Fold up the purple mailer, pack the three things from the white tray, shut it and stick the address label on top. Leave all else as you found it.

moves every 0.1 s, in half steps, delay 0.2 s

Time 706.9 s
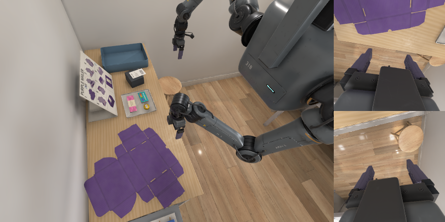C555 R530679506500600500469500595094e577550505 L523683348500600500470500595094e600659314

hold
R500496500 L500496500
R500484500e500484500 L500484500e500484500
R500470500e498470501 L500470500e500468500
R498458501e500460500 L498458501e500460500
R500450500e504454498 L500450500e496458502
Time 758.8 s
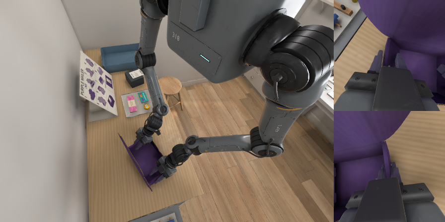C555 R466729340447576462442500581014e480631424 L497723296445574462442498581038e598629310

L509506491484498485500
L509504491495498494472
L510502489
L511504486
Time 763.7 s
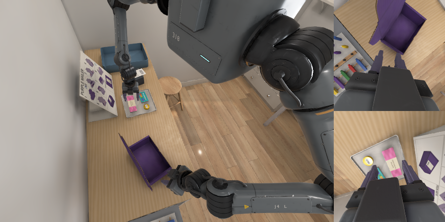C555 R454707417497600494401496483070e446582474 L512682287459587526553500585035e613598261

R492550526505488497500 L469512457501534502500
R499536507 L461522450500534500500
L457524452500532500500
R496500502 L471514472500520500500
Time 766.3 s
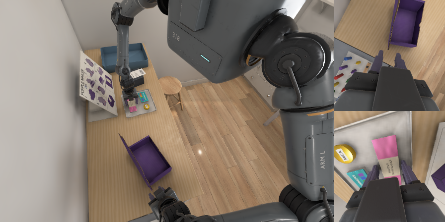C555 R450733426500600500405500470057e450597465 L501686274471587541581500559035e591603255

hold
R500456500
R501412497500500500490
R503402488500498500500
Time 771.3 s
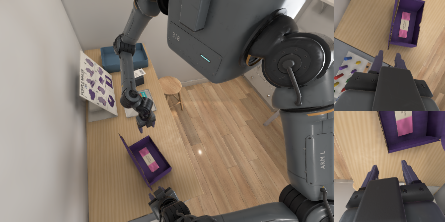C555 R483707367500600500415500447070e452616439 L501686274471587541581500559035e591603255

R482498602500506500500
R482498602500506500500e478430575
R482498603500506500500
R482498602500506500504
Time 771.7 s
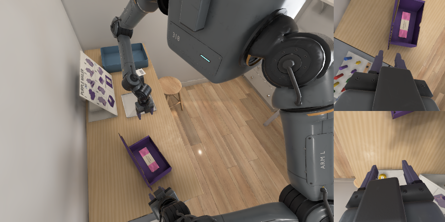C555 R479707387500600500413500451070e449606454 L501686274471587541581500559035e591603255

R482498602500504500500
R482498602500504500505
R482500602500506500500
R484504603500506500500
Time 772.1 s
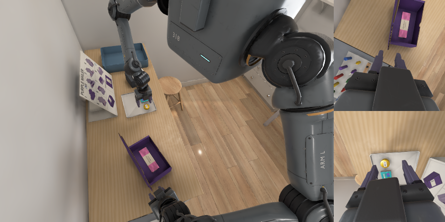C555 R475707410500600500411500454070e446591468 L501686274471587541581500559035e591603255

R482510602498506501500
R483518596
R489536565500504500500
R496550533
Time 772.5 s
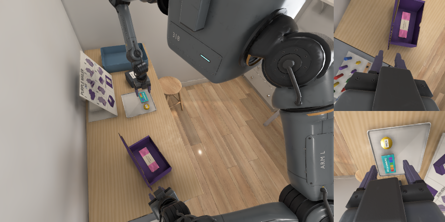C555 R471708432500600500409500458075e447578476 L501686274471587541581500559035e591603255

R500536509
R500512504
hold
hold
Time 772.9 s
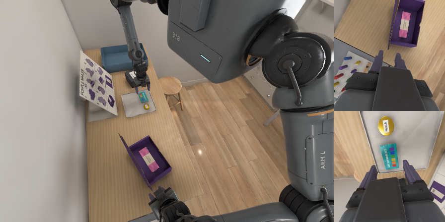C555 R470716442500600500408500460075e448580477 L501686274471587541581500559035e591603255

R497538499
R496574500500502500500
R499572498
R501550502500502500473
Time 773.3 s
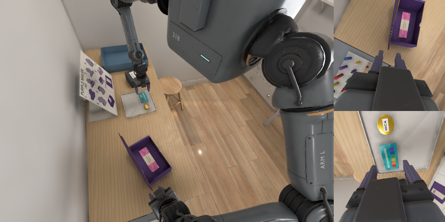C555 R469722442500600500408500460075e450587474 L501686274471587541581500559035e591603255

R499532503
R500520500
hold
hold
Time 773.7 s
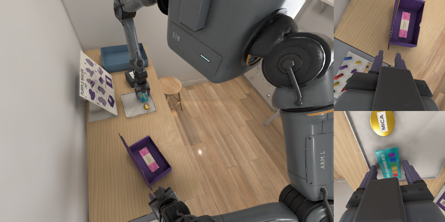C555 R469732442500600500408500461064e453593471 L501686274471587541581500559035e591603255

hold
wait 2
R500458500500500500490e481466511
R501416497
R498404487500498500500
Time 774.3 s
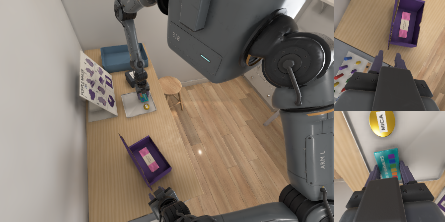C555 R469732442500600500408500461055e453593471 L501686274471587541581500559035e591603255

R505414469
R513438439500496500500
R515462415500496500500
R517482401500496500500
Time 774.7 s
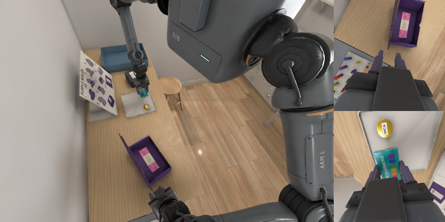C555 R470714439500600500408500460055e447579476 L501686274471587541581500559035e591604255

R517492399500494500500
R517498399500494500500
R517500399500494500500
R517500401500494500500
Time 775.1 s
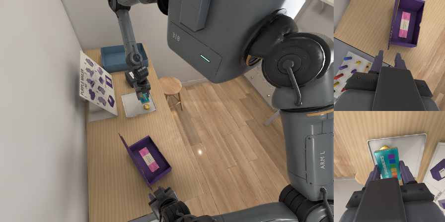C555 R473708419500600500410500457055e447586472 L501686274471587541581500559035e591604255

R517500401500494500500e501564437
R517500399500494500500
R517500399500496500500
R517500401502496499500
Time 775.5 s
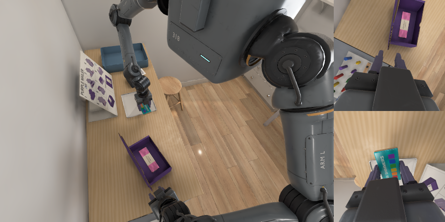C555 R477708397500600500412500453055e447600460 L501686274471587541581500559035e591603255

R517500401502494499500
R517500399500494500500
R517500401500494500500
R517498401500494500500
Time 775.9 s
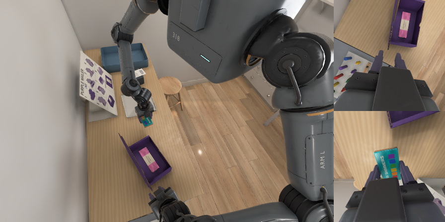C555 R481708375500600500414500449055e451614443 L501686274471587541581500559035e591603255

R517498401500494500500e521530404
R517500401500496500500e520522402
R517500401500496500500
R517500401500494500500
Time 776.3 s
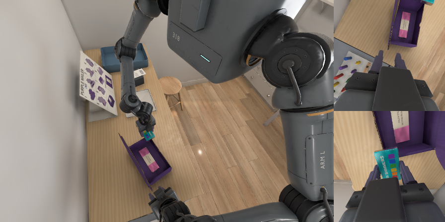C555 R484708353500600500416500445055e456623422 L501686274471587541581500559035e591604255

R517504406500494500500
R512520426498496501500
R506544451498498501500
R498572477
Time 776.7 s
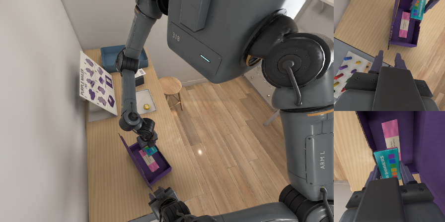C555 R489709329500600500419501442055e463624398 L501686274471587540581500559035e591604255

R495586489
R495570498
R496544502498500501515
R497524504
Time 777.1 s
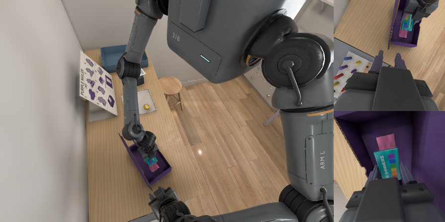C555 R489723324500600501419501441055e465624391 L501686274471587541581500559035e591604255

R499512503
hold
hold
hold
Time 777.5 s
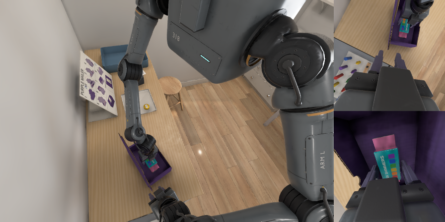C555 R488730324500600500419500441070e466624390 L501686274471587541581500559035e591604255

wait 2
R503458507
R507416514
R503408525e479502545
R502420537502502499500e488504545
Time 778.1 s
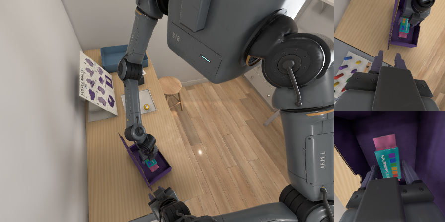C555 R489723325500600500419500441070e464624395 L501686274471587541581500559035e591604255

R495446560502506499500e490506562
R491474584500508500500e485504580
R487490599500510500500e482496593
R486496602502510499497
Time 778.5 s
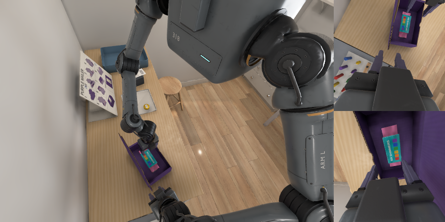C555 R488708335500600499417500444070e460625409 L501686273471587541581500559035e591604255

R486498602502512499500
R486498602500512500500
R487498603500510500500
R488498601500510500500
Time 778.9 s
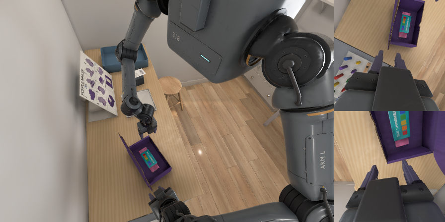C555 R485707357500600500413500451070e456621431 L501686274471587541581500559035e591603255

R488498601500510500500
R486498602500512500500
R486498602500512500500
R486498602500510500500
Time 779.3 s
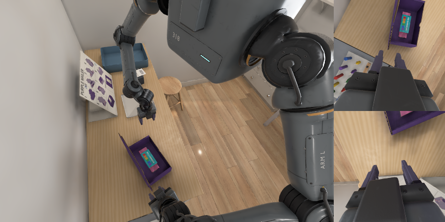C555 R483707380500600500409500458067e451610451 L501686274471587541581500559035e591603255

R485500600500510500497
R487504599499510498500
R487510599500510500500
R486518593498510501500
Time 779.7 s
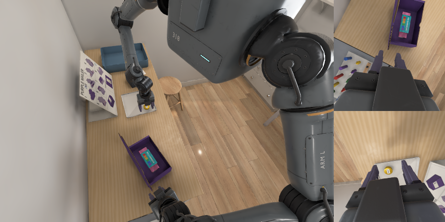C555 R480707400500600500406500465067e449599463 L501686274471587541581500559035e591603255

R492536563498508501500
R496550533500504500500e505512496
R499536507
hold
